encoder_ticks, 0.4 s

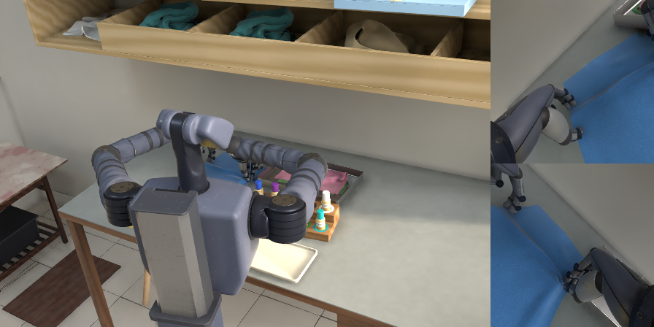R joints 81 5 -88 75 43 -82 82, 631 48 16, 2 0 -100, 99 -15 2, 0, tips 16 33 123, 23 44 123, 6 43 123, -10 43 56, -22 42 51. L joints 83 42 -90 69 82 -47 8, 701 248 17, 0 0 -100, -93 38 0, 44, tips 15 -17 124, 24 -76 125, 6 -76 125, -10 -40 66, -21 -39 60. Torso joints 573. Base. Camera -1021 -513 1128, 81 28 -52, 27 -96 -10
2965,2109,1044,2904,2535,1120,2983,0,16,33,123,23,44,123,6,43,123,-10,43,56,-22,42,51,2997,2520,1025,2838,2980,1508,2139,44,15,-17,124,24,-76,125,6,-76,125,-10,-40,66,-21,-39,60,573,0,0,2048

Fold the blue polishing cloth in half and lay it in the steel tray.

2963,2106,1043,2897,2534,1123,2981,0,20,69,105,17,29,116,3,29,114,-10,44,56,-21,41,51,2986,2513,1027,2822,2986,1512,2128,44,15,-17,124,24,-76,125,6,-76,125,-10,-40,66,-21,-39,60,573,0,0,2048
